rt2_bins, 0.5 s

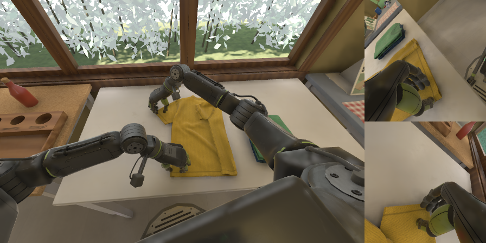R 576 -88 17, -1 -2 -100, 31 95 -3, 22, tips 15 28 124, 21 65 126, 4 66 125, -12 66 122, -28 68 109. L 279 -69 18, 0 0 -100, 32 95 -1, 23, tips 15 -28 124, 21 -66 125, 4 -66 126, -13 -67 122, -28 -69 110. Base. Head -20 52. Camera 93 -26 547, 58 -21 -79, -34 -94 0

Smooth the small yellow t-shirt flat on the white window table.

0 128 128 123 128 128 128 193 128 128 128 128 128 128 128 128 128 128 128 128 128 128 128 128 128 123 128 128 128 193 128 128 128 128 128 128 128 128 128 128 128 128 128 128 128 128 128 128 128 128
